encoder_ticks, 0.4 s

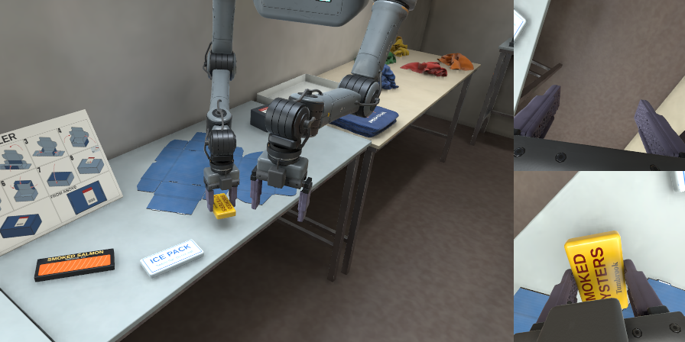R joints -10 6 -23 89 -8 -77 -13, 321 -123 63, 0 0 -100, 70 -72 0, 60. L joints 26 -6 -14 78 4 -104 10, 561 121 278, 0 0 -100, 0 100 0, 94. Torso joints 698. Base. Camera 1305 325 818, -81 -28 -51, -36 93 5
1934,2119,1782,3058,1961,1171,1906,60,2341,1985,1894,2930,2097,867,2166,94,698,0,0,2048

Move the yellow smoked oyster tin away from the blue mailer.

1978,2103,1963,3018,1820,1162,1778,56,2341,1985,1894,2930,2097,867,2166,94,698,0,0,2048
